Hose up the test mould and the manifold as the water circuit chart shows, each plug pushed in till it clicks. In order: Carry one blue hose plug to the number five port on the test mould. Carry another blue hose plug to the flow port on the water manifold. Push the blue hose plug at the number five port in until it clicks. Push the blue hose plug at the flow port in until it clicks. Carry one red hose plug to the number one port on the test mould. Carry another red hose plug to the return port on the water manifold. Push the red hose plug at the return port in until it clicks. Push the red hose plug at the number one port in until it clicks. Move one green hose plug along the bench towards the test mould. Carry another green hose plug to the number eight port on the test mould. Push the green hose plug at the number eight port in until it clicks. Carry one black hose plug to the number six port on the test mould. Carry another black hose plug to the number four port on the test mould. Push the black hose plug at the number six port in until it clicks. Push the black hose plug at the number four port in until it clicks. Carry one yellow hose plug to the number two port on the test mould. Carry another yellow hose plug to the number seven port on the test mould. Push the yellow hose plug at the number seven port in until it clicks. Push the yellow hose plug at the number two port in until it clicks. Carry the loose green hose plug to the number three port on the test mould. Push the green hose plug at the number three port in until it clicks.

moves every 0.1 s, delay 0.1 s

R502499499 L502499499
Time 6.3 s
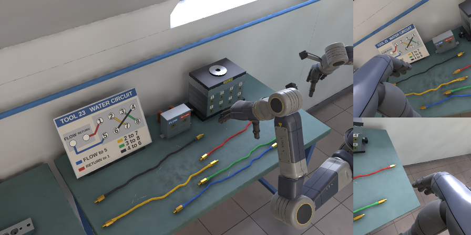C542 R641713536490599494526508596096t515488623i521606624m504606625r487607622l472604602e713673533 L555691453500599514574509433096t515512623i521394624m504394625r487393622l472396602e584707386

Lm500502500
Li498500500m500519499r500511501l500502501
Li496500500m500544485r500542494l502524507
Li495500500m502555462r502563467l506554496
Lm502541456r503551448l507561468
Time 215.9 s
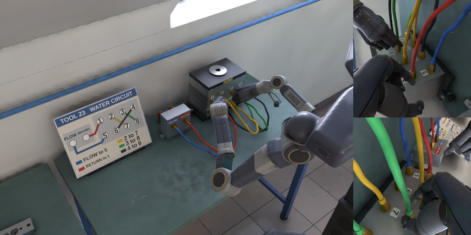C542 R580775598459558571419512443011t515528624i515566626m506542573r490541564l478540558e667768525 L543767564448558563418488443018t515477624i516430626m506457574r490460566l478461560e549754445

Rt500503501i501495500r500500502l501499501
Ri501494500l500499501
Rt500504500i501494500
Rt499506500i500494500
Rt499506500i500495500
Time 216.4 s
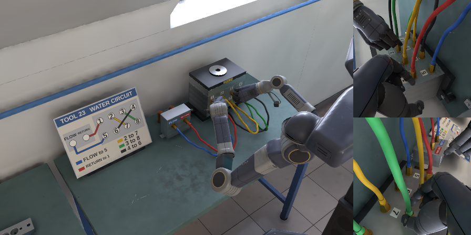C542 R580775598459558571419512443006t516531625i516561626m506543574r490540566l479539560e667768525 L543767564448558563418488443018t515477624i516430626m506457574r490460566l478461560e549754445

Rt499500500i501494500
Rt500502499
Rt501511496i502490496m500500499r500500499l500500499
Rt502521493i503483492m500500497r500500497l501500497
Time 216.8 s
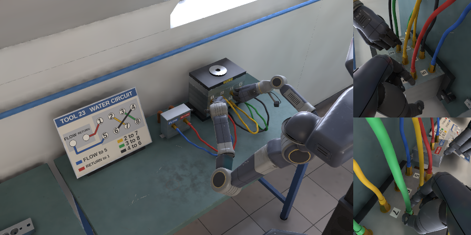C542 R580775598459558571419512443002t515532625i516557626m506543574r490540566l479539560e667768525 L543767564448558563418488443018t515477624i516430626m506457574r490460566l478461560e549754446

Rt503527490i504477489
Rt503526490m500500497r500500497l501501497
R499499502m500500497r500500497l501500497
R497498506m500500497l500500498
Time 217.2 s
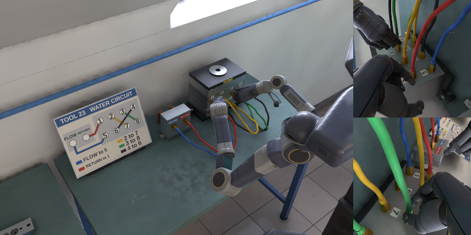C542 R580775598460558571418512443000t515535624i516556625m506543571r490540563l479539557e667768525 L543767564448558563418488443018t515477624i516430626m506457574r490460566l478461560e549754445

R497497510m500500497r500500497l500500498
R496497513
R495498516501500501500t501524490m500500497r500501497l500501498
R495497518
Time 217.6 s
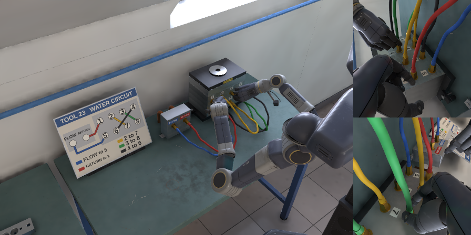C542 R579775599459559570419512442000t517535624i516555625m506543567r490540559l479540554e666767527 L544767563448558563419488443018t515477624i516430626m506457574r490460566l478461560e549754446

R497497516
R498496514m500501497r499501498l500501498
R499497509
R501498503
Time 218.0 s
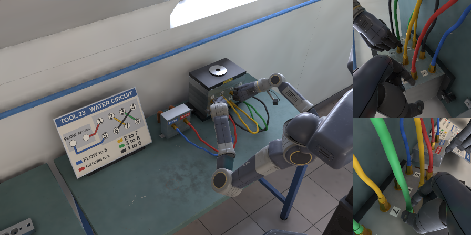C542 R579776600459559569420512441000t518536624i516555625m506544565r490541557l479541552e665766529 L543767563448558563419488443018t515477624i516430626m506457574r490460566l478461560e549754446

R503498498r500502499
R504498493
R504497493
Rt502522492i504480491l500501500
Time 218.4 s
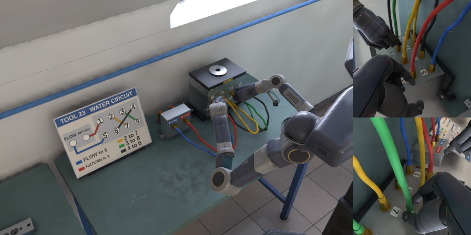C542 R579776600459558570419512443000t516536624i516555625m506545563r490543556l478541551e666768526 L543768564448558563418488443018t515477624i516430626m506457574r490460566l478461560e549754446

R502498496t503524490i505477489
R501498498
hold
Ri504478489
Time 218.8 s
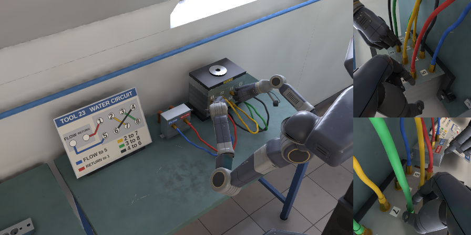C542 R579776599459558571419512443000t516536624i516555625m506545563r490543556l478542551e666768526 L543767564448558563418488443018t515477624i516430626m506457574r490460566l478461560e549755445

hold
hold
R502498496t502518493i502483493
R503498495t501506498i500494498
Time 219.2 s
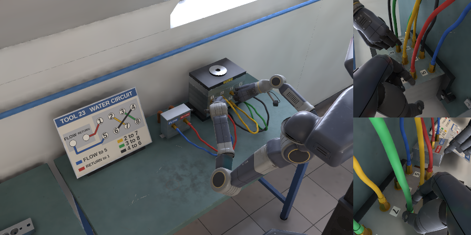C542 R579775600459558571419512443000t516536624i518555625m506545563r490543556l478542551e666768526 L543767564448558563418488443018t515477624i516430626m506457574r490460566l478461560e549755445

R503498494t500499500i499501500
R503498494t500498500i500502500
R503497495t500497500i500503500
R503496496t500496500i500504500
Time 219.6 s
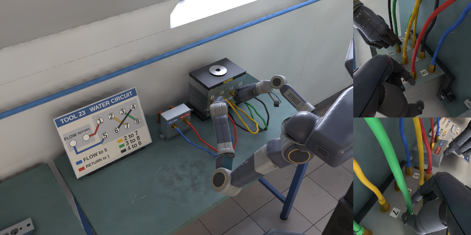C542 R580775598459558571419512443002t517533625i517557625m506545563r490543556l478542551e667768525 L543767564448558563418488443018t515477624i516430626m506457574r490460566l478461560e549755445

R504489495t499489500i499512500m500501504r500498504l501498503
R505481494t499491500m500499504l500499503
R506478493t499494500i499508500m500499508r500498507l500499504
R506480493i499503500m500499507r500499504l500499502
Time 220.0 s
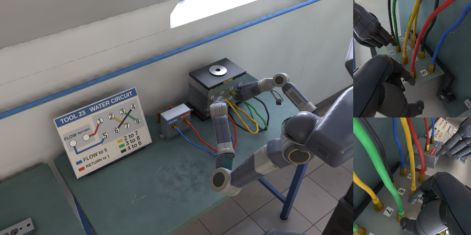C542 R581769596459558571419512443018t515523625i516568625m506544567r490541559l478541553e667768525 L543767564448558563418488443018t515477624i516430626m506457574r490460566l478461560e549754445

R504488495m500500506r500500504l501497504
R502495498m500500502r500500502l501498503
Rm500500502r500500502l501499503
Rr500500502
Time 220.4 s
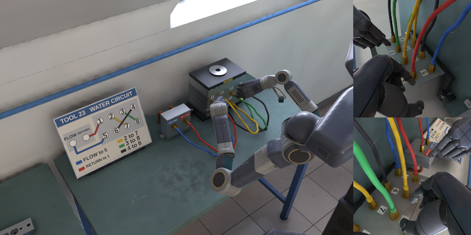C542 R583765594459558571419512443019t515523625i515570625m506543573r490541564l479538558e667768526 L543767564448558563418488443018t515477624i516430626m506457574r490460566l478461560e549754445

R501499499t500501500 L502498499
R504493495r500499501l500501501 L504490495
R509486490 L507482489
R518482482 L512477478
R526480475 L515476468e501501481
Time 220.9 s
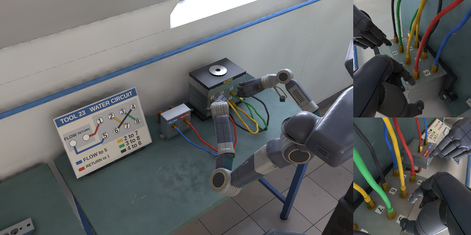C542 R583763593459558571419512443018t515523625i515570625m506543574r490540566l479539559e667768526 L544765563448558563418488443018t515477624i516430626m506457574r490460566l478461560e548754445

R532481470 L517478461e505504476
R536483468 L517482458e510507474
R538485468 L516484457e513508473
R537485469 L516485457e514507474
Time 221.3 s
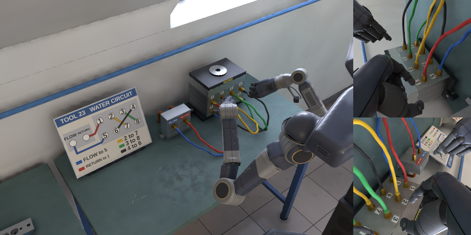C542 R597754580459557571419512443018t515524625i515570625m506543574r490540566l479539559e673772519 L551754546448557563418488443018t515477624i516430626m506457574r490460566l478461560e551756434

R535486471 L516487460e514506476
R531488473 L514488464e513505479
R524491480 L511491472e510503484
R517493487 L508494481
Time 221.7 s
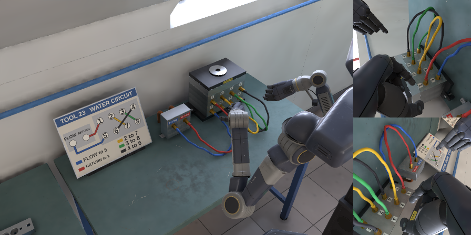C542 R610749569459557571419512443018t515524625i515570625m506543574r490540566l479539559e679774513 L557749530448557563419488443018t515477624i516430626m506457574r490460566l478461560e558760423

R509496493 L504497491
hold
hold
hold
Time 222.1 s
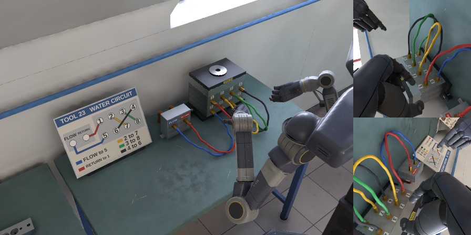C542 R616746564459558571419512443018t515524625i515570625m506543574r490540566l479539559e680774511 L559747524448558563419488443018t515477624i516430626m506457574r490460566l478461560e560760421

hold
hold
L501499499
hold
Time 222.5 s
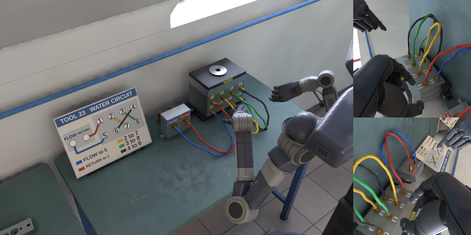C542 R616746564459558571419512443018t515524625i515570625m506543574r490540566l479539559e680774511 L559747524448558563418488443018t515477624i516430626m506457574r490460566l478461560e560760421

hold
hold
hold
hold
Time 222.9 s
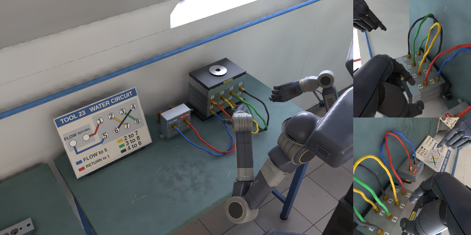C542 R616746564459558571419512443018t515524625i515570625m506543574r490540566l479539559e680774511 L559747524448558563418488443018t515477624i516430626m506457574r490460566l478461560e560760421

done
